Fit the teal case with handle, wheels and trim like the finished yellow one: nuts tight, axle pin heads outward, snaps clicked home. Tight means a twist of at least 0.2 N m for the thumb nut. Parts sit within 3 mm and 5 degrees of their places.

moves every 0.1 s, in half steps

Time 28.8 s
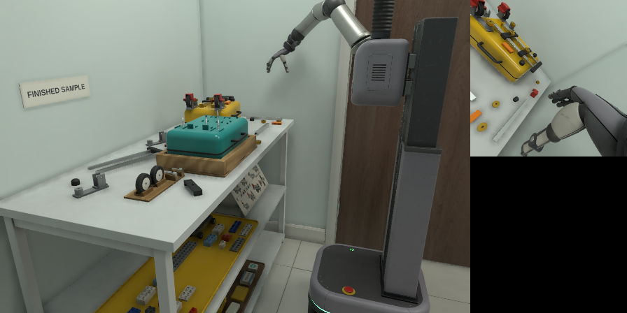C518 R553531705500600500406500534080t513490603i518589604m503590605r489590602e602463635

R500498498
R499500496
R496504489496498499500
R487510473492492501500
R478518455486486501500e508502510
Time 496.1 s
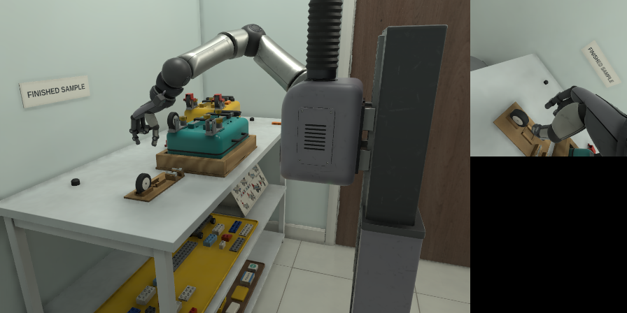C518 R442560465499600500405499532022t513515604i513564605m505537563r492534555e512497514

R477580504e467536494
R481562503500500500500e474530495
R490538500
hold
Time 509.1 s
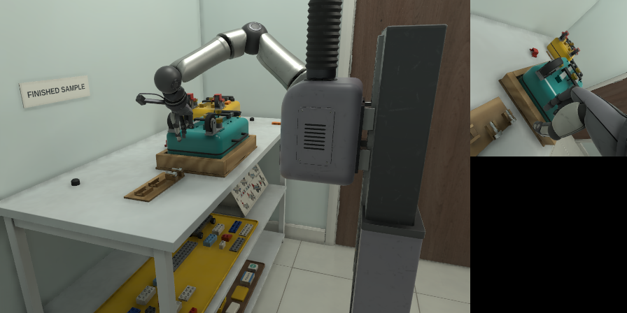C518 R460565498501600500523500597015t513520605i513558606m505537562r492534555e515495514

R487568492500530502500
R493568495
R498568498e474534499
R501558496e480530500
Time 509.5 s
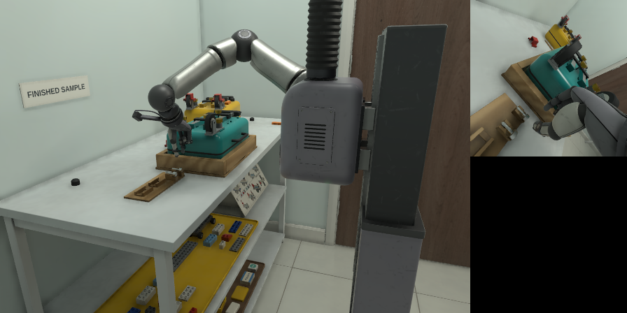C518 R458577498500600500532500595015t513520605i513558606m505537562r492534555e508499511

R500538498
hold
hold
hold
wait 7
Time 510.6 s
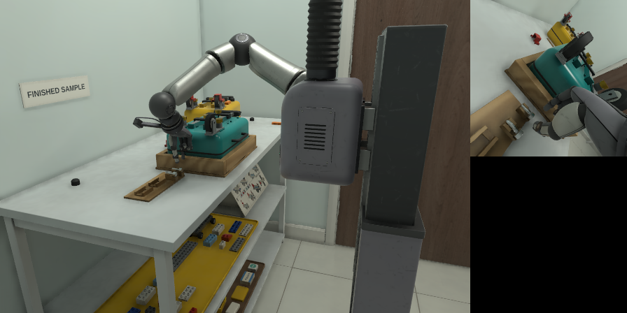C518 R458580497500600500532500595015t513520605i513558606m505537562r492534555e506502512

R501518506500498500500
R500538512500494500500t500504500i500495500
R500554512t500505500i500494500
R501554506t499505500i500493500
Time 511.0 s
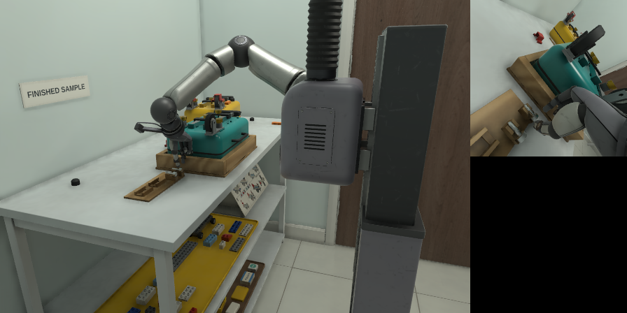C518 R458584499500600500530500595011t513522605i513556606m505537562r492534555e506504512

R500538502502498500500t499505500i500493500e487522502
R500520498t500505500i501493500
Rt500505500i501494500
Rt501505498i501493497
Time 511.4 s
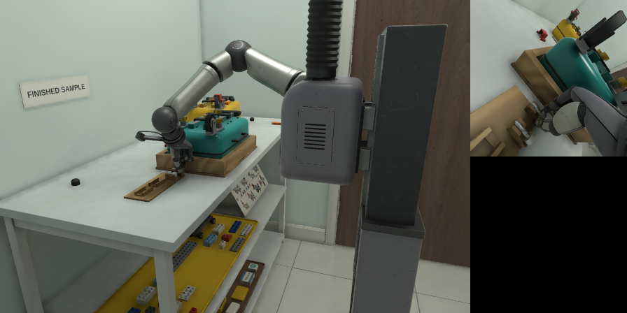C518 R458590500500600500529500596004t512526605i513550607m505537562r492534555e504507512

Rt501510496i502488495m500500498r500500498
Rt502515495i503484493m500500497
Ri503485494r500500497
Rm500500497
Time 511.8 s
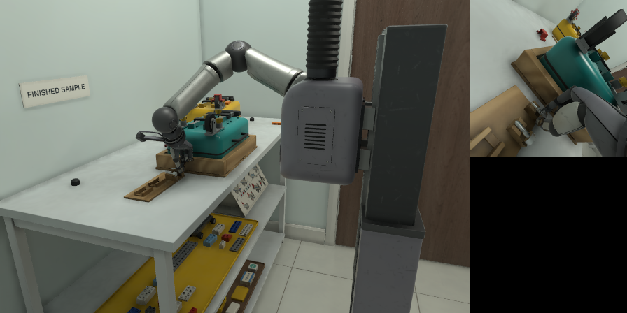C518 R458590500500600500529500596001t513528604i514548606m506537559r492534553e504507512

R500484498i502485494r500500498
R498456498m500500497r500500498
R498420498
R500388498m500500497r500500498e538450505
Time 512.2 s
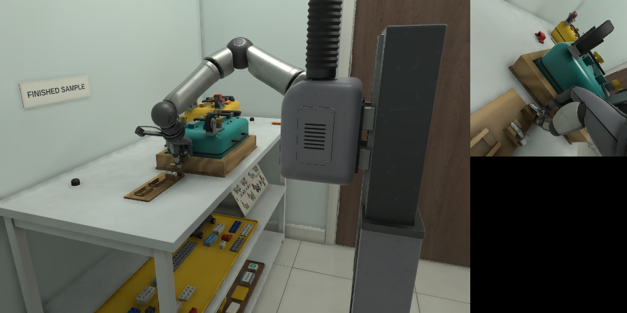C518 R458584499500600500529500596001t512529604i516548606m506537556r492534551e506504512

R502380498e540452505
R502396498t503513495m500500498r500501498
R504416499
R509432497e526460489
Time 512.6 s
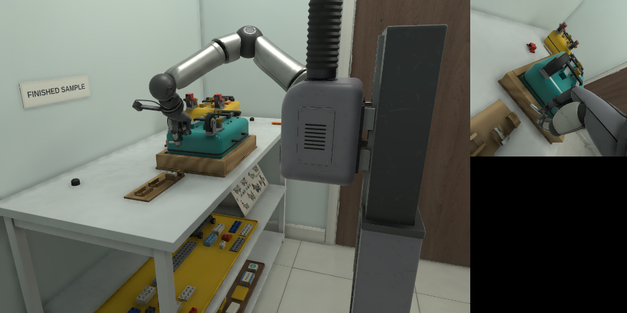C518 R458567499500600500529500596001t512529604i516548606m506537554r492534549e512496513

R516438501m500501499r500501499e533456488
R530440503e541448485
R548430507e558444492
R567416510498500498500
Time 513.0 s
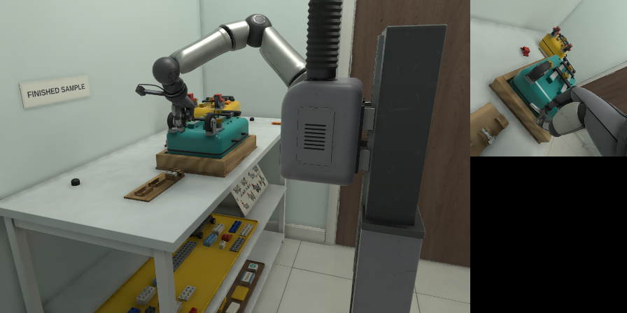C518 R461558500500600500529500596001t513529604i516548606m506538553r492535548e518488511

R575416512
R571430511t504513496r500501499
R567450512500502498500
R569468512501502496500e564494526
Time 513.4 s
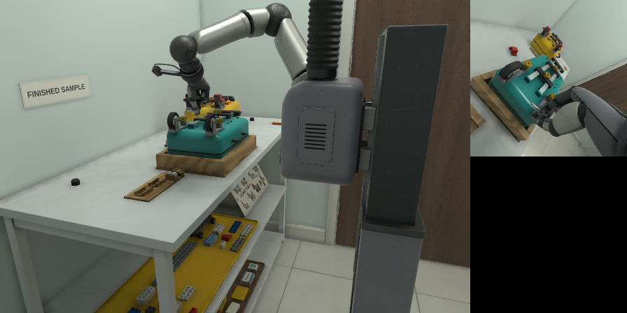C518 R474544502501600500529500596001t514529604i516548606m506538553r492536547e532482513

R573482513e564502530
R573492511e559506531
R567500510500500498500
R559506509
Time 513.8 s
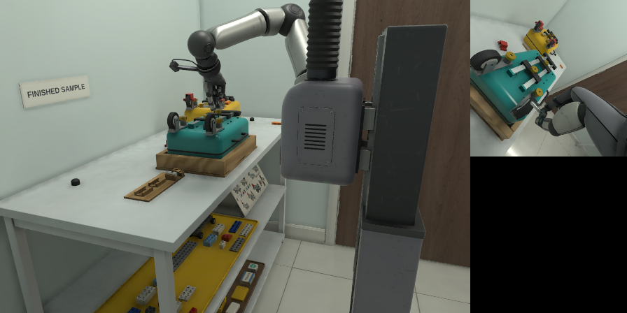C518 R486542505502600500530500596001t514529604i516548606m506538553r492536547e542482518

R550520507
R538536505500500498500
R526552503
R514560501e489518514
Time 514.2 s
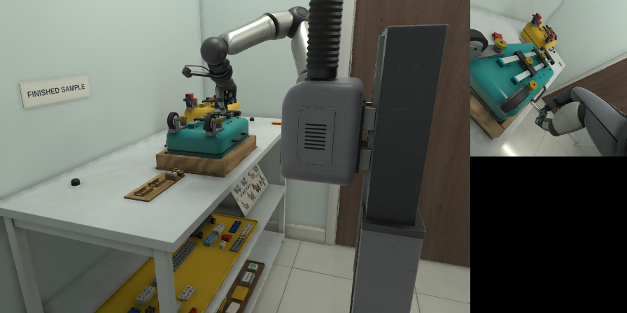C518 R493548506502600500530499596001t514529604i516548606m506538553r492536547e547484522

R506552499
R502532498
R500514498
hold
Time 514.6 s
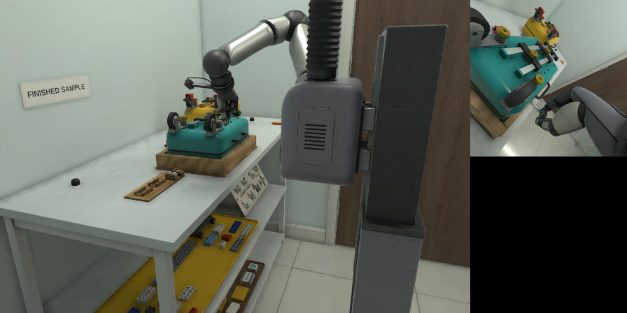C518 R494554506503600500530499596001t514529604i516548606m506538553r492536547e545486523

hold
hold
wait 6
R498500498500504502500
R494502497502510502500
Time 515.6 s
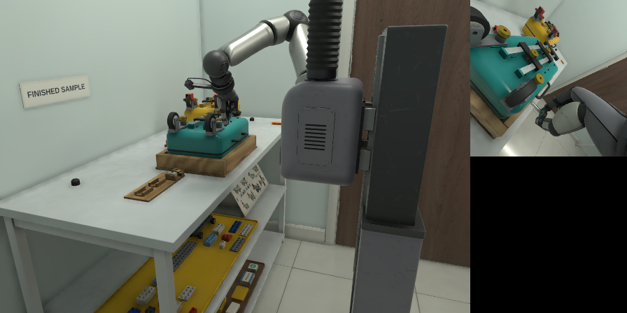C518 R494555506503600500530499595001t514529604i516548606m506538553r492536547e545486523

R490506498503516505500
R490506498503514505500t504513496
hold
R494500499
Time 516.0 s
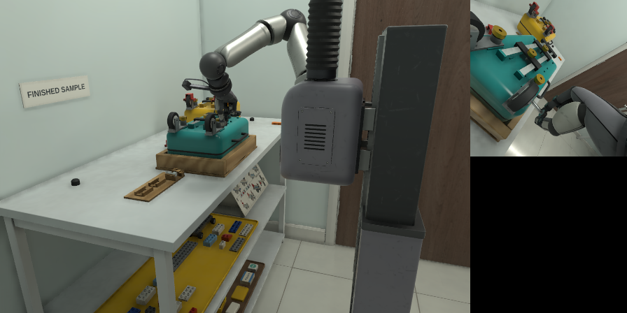C518 R493556506500600501537499593002t516528604i516547606m506538553r492536547e543486522

R492498501
R490498500
R498498498
Rt501514495
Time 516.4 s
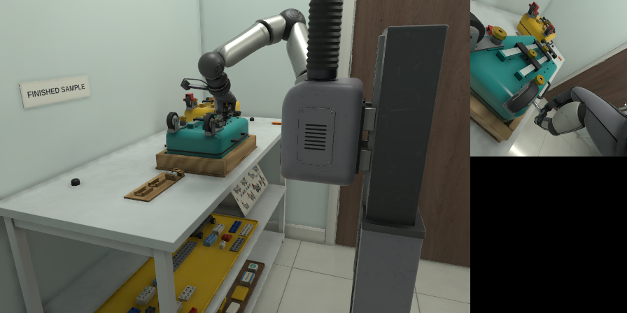C518 R492555507500600501537499593001t516528604i516547606m506538553r492536547e542485521

hold
hold
hold
R500500498t497508497
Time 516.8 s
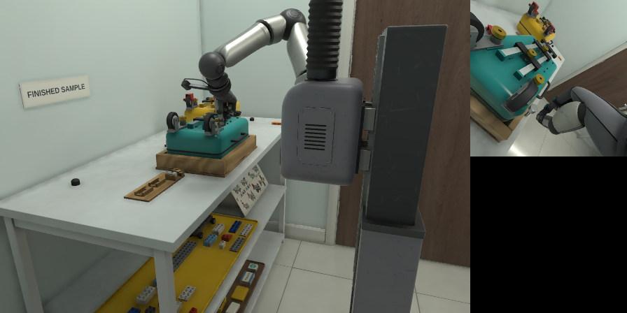C518 R492555507500600501537499593000t517534603i516542604m506538553r492536547e542485522

hold
Rt498506498i500493497m500500501r500500501
Rt498498500i499502500m500499504r500498504
R500498498t498489501i498514502m500498507r500499504
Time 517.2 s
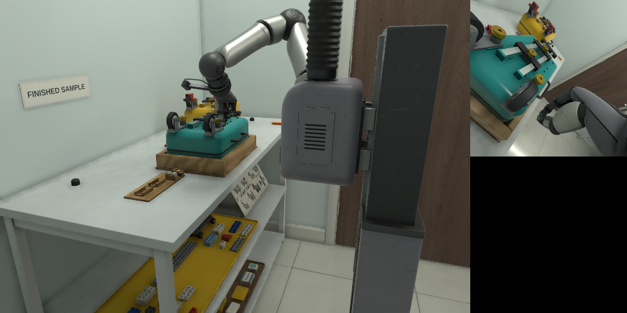C518 R492556507500600501537499593000t515533603i515542604m506537554r492536548e542485522

Rt498487501i498517501m500500505r500498506
Ri498513501m500500505r500499506
Rm500500504r500499504
Rm500500502
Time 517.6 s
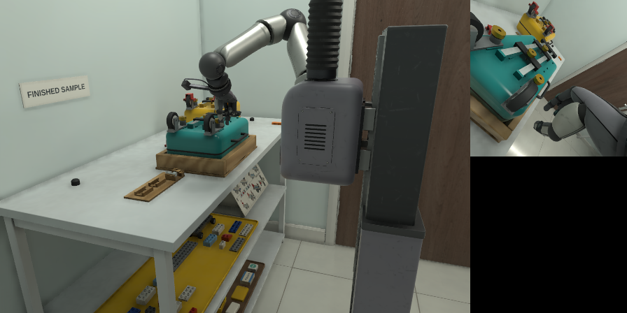C518 R492556507500600501537499593014t513521604i513558605m506536561r492534555e542485522

Rm500500501
Rt500500501
hold
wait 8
R511480496500496500500
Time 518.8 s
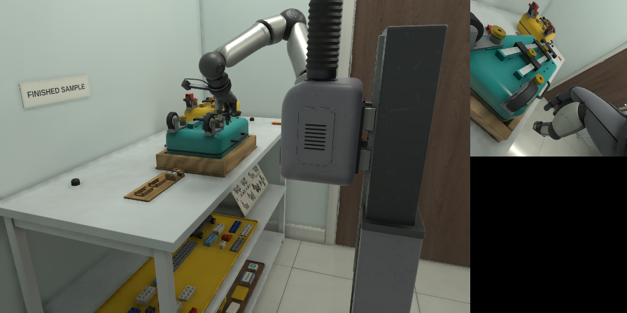C518 R492556507500600501537499593015t513520605i513559605m506536562r492534555e542485522

R522462500500488500500
R529460518500464500500
R532470538500436500500e598554556
R530484556498414500500e612614587
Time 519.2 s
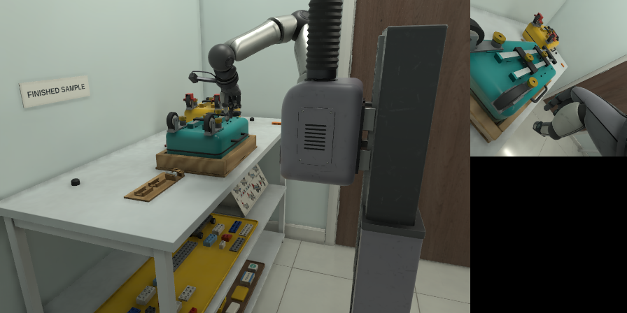C518 R496550509500600501521499598015t513520605i513559605m506536562r492534555e553488525

R529490564498404500500e612678601
R527494566500402500500e599728591
R524494567500400500500
R528496568502402500500e580736519
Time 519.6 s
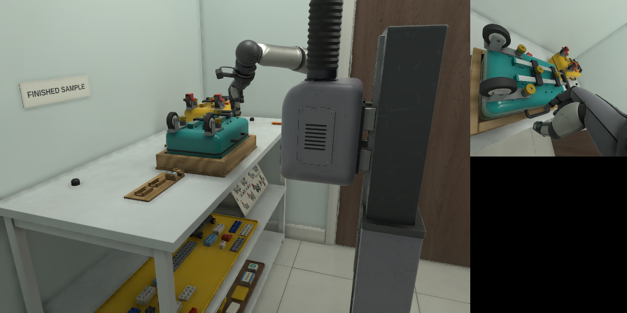C518 R501548520500600499465501594015t513520605i513559605m506536562r492534555e570520541

R530496568502402500500e580694484
R534498571502402500500e582646462
R536494572502402500500e573600456
R533494567504406501500
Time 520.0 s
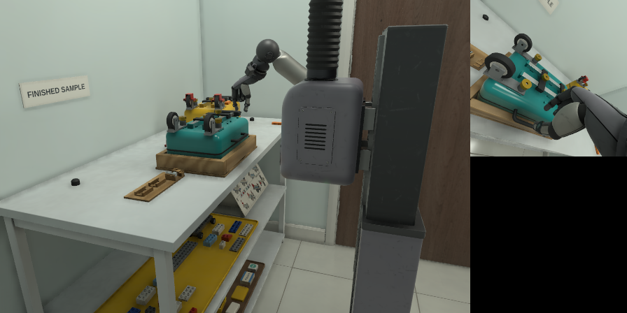C518 R506548531500600498420501560015t513520605i513559605m506536562r492534555e582548537

R526494560504414501500
R518494548502430500500
R512496535502448500500e512504492
R507496519502470500500e513496494
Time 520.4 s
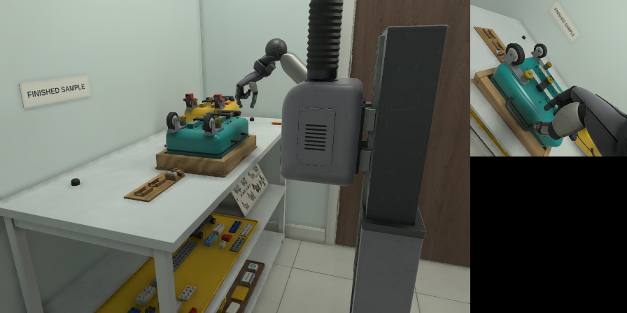C518 R510547540500600499402500522015t513520605i513559605m506536562r492534555e586554534

hold
R502498500500494500500
R500500498500498500500
hold
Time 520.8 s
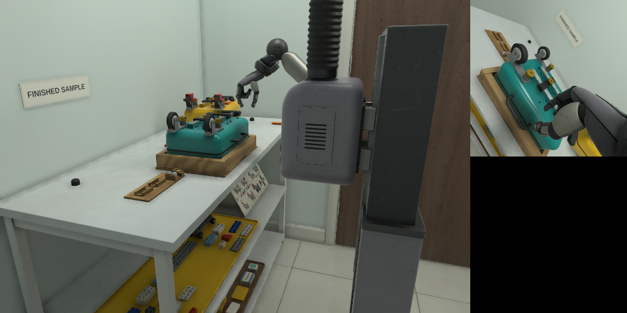C518 R510547542500600500401500515015t513520605i513559605m506536562r492534555e588553533

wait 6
Rt500499500i500501501
Rt500493501i500509502
Rt500482501i500519501
Rt500474499i500525498
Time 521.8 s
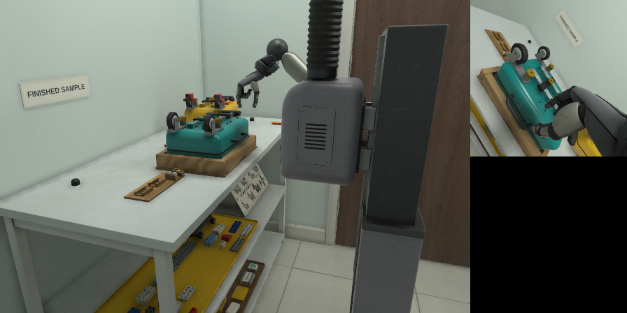C518 R510547542500600500401500515022t513516606i513565607m506536562r492534555e588553533

Rt500477497i500520496
Ri500511497
hold
hold
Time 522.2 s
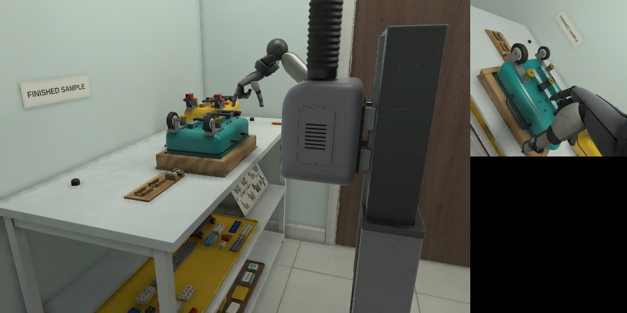C518 R510547542500600500401500515059t512491603i512589604m506536562r492534555e588553533

hold
R515506497497484495500t500507500i500491499
R534516494494468489500t500513497i500483491
R563532491489442480500t500516489i500484487
